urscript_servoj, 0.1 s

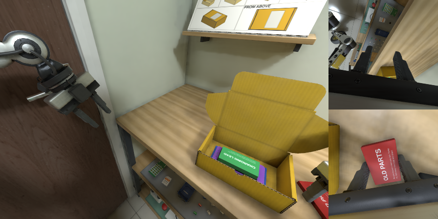R joints 83 100 -92 126 -94 82 -149, 283 -415 814, 1 0 -100, -10 -99 0, 58. L joints 125 58 -116 108 -62 67 -78, 443 192 959, 15 -38 -91, 83 -46 32, 44. Torso joints 305. Base. Head 0 34. Camera 129 0 1196, 83 0 -56, 0 -100 0
servoj([1.4467, 1.7536, -1.5976, 2.1920, -1.6460, 1.4338, -2.5970]) # right
rq_move(120) # right
servoj([2.1735, 1.0093, -2.0218, 1.8836, -1.0786, 1.1625, -1.3625]) # left
rq_move(152) # left
set_torso([0.305])
set_base([0.000, 0.000, 0.0000])
set_head([-0.0006, 0.5941])

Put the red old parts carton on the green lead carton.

servoj([1.4600, 1.7587, -1.5690, 2.1966, -1.6236, 1.4687, -2.5998]) # right
rq_move(131) # right
set_base([0.000, 0.000, -0.0004])
